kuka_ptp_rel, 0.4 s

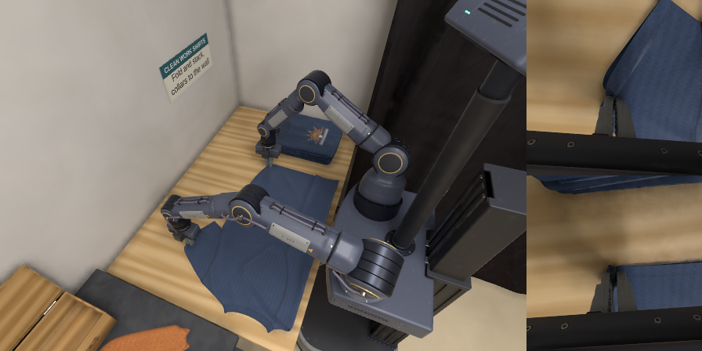R joints 4 60 -21 77 -2 39 78, 548 -319 14, 0 0 -100, -100 0 0, 7. L joints -8 85 -34 34 16 64 -93, 679 178 15, 1 0 -100, -100 0 -1, 3. Torso joints 579. Base. Camera 166 555 980, 29 -61 -74, -92 -38 -5

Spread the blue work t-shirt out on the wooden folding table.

R: PTP_REL {A1 -0.24, A2 -0.80, A3 -0.19, A4 1.13, A5 -0.14, A6 -1.03, A7 0.00}
R: GRIP(7.7)
L: PTP_REL {A1 -1.55, A2 -1.21, A3 -2.99, A4 2.71, A5 3.35, A6 -0.51, A7 -1.53}
L: GRIP(0.0)
SET_torso({t1 1.0})
